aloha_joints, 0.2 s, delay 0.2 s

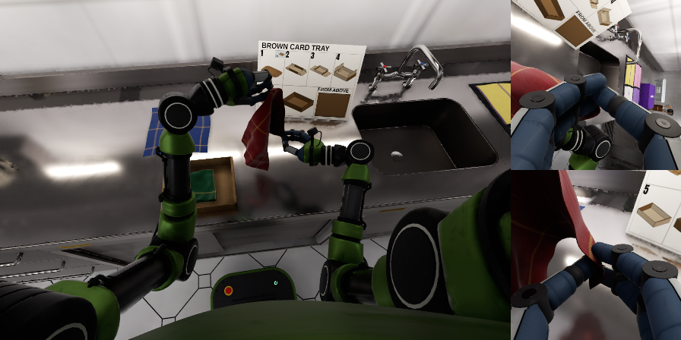R joints 22 -4 112 77 -98 30, 550 -175 186, 81 47 -34, 50 -86 0, 0, tips 0 -6 146, 12 5 147, -12 3 148. L joints -19 16 126 62 -60 131, 549 -95 407, 47 -73 -50, 0 -57 82, 0, tips 0 5 146, 12 0 146, -12 -5 148. Torso joints 725. Base. Camera 98 3 813, 48 -8 -88, -15 -99 1
[-0.327, 0.280, 2.192, 1.075, -1.044, 2.283, 0.00, 0.000, 0.005, 0.146, 0.012, 0.000, 0.146, -0.012, -0.005, 0.148, 0.383, -0.074, 1.961, 1.343, -1.715, 0.523, 0.00, 0.000, -0.006, 0.146, 0.012, 0.005, 0.147, -0.012, 0.003, 0.148, 0.725, 0.000, 0.000, 0.000]

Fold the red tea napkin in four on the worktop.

[-0.312, 0.275, 2.198, 1.092, -1.049, 2.278, 0.00, 0.000, -0.009, 0.138, 0.012, 0.010, 0.141, -0.012, 0.010, 0.141, 0.369, -0.075, 1.967, 1.336, -1.704, 0.528, 0.00, 0.000, 0.009, 0.139, 0.012, -0.007, 0.142, -0.012, -0.011, 0.141, 0.725, 0.000, -0.085, 0.000]
